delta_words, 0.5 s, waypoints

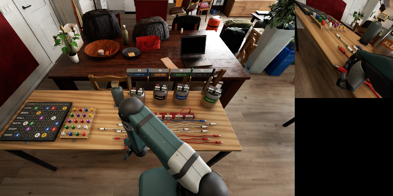R -149 951 346, -25 96 -7, -42 -4 90, 6, tips 17 32 105, 18 62 106, 6 44 73. Base. Camera 949, 0 76 65, 100 0 0

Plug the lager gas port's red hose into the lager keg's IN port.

R down 3 away 1 tipaway 0 open 7t500495502i499505502m500500502 B500500500
